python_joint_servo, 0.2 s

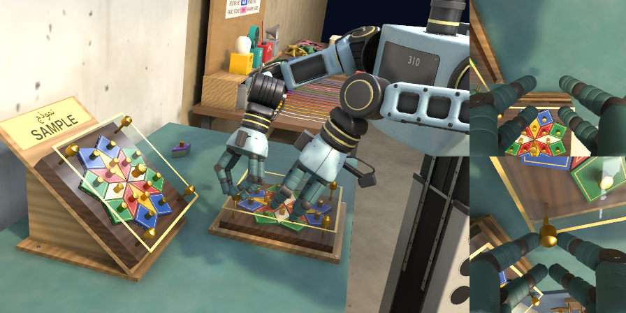R joints 60 27 -72 108 -127 79 119, 471 13 101, 30 30 -91, -71 71 0, 14, tips 19 -14 131, 19 16 131, -19 8 128, -19 -8 128. L joints 111 76 -113 133 -101 62 120, 436 213 173, 37 -21 -91, 50 87 0, 22, tips 19 19 131, 19 -19 131, -19 -19 131, -19 19 131. Torso joints 711. Base. Camera 741 874 522, -27 -89 -36, -96 25 10
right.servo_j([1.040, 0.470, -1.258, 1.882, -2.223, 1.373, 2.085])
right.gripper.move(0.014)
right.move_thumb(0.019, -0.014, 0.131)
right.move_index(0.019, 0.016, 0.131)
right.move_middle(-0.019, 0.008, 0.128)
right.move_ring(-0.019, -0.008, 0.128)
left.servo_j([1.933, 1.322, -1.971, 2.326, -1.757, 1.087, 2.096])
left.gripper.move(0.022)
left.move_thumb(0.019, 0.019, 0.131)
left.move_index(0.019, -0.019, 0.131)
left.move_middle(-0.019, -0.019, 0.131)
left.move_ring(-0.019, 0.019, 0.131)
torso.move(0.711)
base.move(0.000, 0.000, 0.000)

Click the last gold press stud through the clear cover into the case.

right.servo_j([1.038, 0.476, -1.257, 1.887, -2.223, 1.371, 2.084])
right.gripper.move(0.000)
right.move_thumb(0.019, -0.009, 0.129)
right.move_index(0.019, 0.008, 0.128)
right.move_ring(-0.019, -0.008, 0.129)
left.move_middle(-0.019, -0.018, 0.131)
